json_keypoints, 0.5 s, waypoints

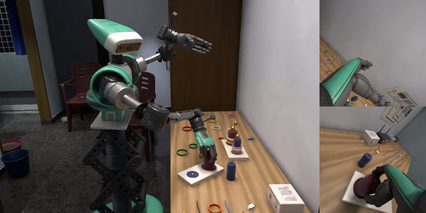R 480 -233 78, 1 0 -100, 44 -90 0, 53, tips 16 13 124, 25 83 126, 6 79 126, -10 43 56, -22 42 51. L 459 -63 611, 50 -84 -20, -80 -54 26, 96, tips 15 12 123, 21 -106 124, 4 -106 125, -13 -107 122, -28 -104 102. Base. Camera 309 -1353 742, -5 94 -33, 100 4 -4
{"right": {"points": [478.8, -233.2, 198.4, 463.4, -200.4, 78.4, 495.8, -265.5, 78.4], "thumb": [15.9, 13.4, 124.0], "index": [24.7, 83.0, 125.7], "middle": [5.8, 79.1, 125.5], "ring": [-9.9, 43.1, 55.8], "little": [-21.8, 41.5, 51.2]}, "left": {"points": [399.0, 38.4, 635.2, 412.3, -93.8, 625.8, 505.5, -31.5, 595.8], "thumb": [15.0, 12.0, 123.1], "index": [21.1, -105.6, 124.2], "middle": [4.0, -106.2, 125.3], "ring": [-12.6, -106.9, 121.5], "little": [-28.1, -104.4, 102.2]}, "base": [0.0, 0.0, 0.000]}

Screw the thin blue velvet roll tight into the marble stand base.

{"right": {"points": [483.5, -234.5, 253.7, 461.4, -194.1, 133.4, 506.4, -276.0, 134.0], "thumb": [14.8, 2.3, 124.1], "index": [23.7, 91.0, 125.8], "middle": [5.8, 91.0, 125.6], "ring": [-9.9, 40.6, 63.4], "little": [-21.5, 39.8, 56.9]}, "left": {"points": [399.1, 38.5, 635.0, 412.4, -93.8, 625.6, 505.5, -31.4, 595.6]}, "base": [0.0, -0.1, 0.000]}
